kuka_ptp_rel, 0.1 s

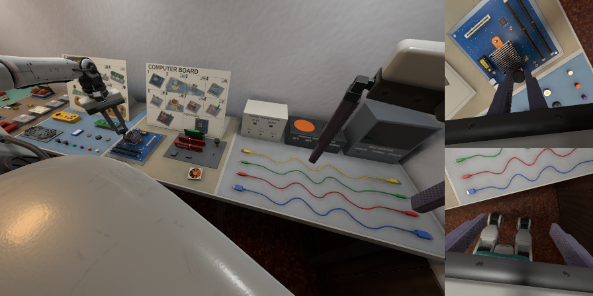R joints 122 21 -90 99 122 -97 80, 370 -46 297, 0 0 -100, 0 -100 0, 128. L joints 28 103 -52 67 -70 74 -130, 265 726 67, 0 0 -100, -100 10 0, 23. Torso joints 351. Head 38 46. Camera 133 49 495, 54 42 -73, 61 -79 0

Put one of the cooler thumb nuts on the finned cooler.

L: PTP_REL {A1 0.09, A2 -0.04, A3 -0.08, A4 -0.19, A5 0.01, A6 0.07, A7 -3.28}
L: GRIP(38.3)
